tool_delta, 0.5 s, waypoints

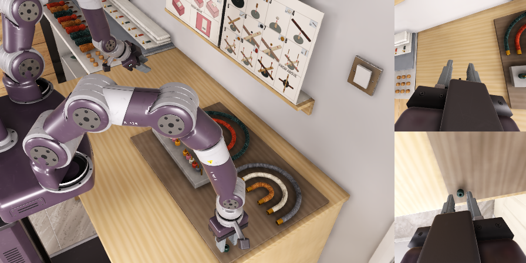R 84 922 552, 0 100 0, 86 0 51, 31. L -201 770 1229, 49 72 49, 30 39 -87, 36. Base. Camera 973, 0 67 74, 100 0 0

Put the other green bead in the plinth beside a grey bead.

R501500526500500500500 L500500500 B500500500
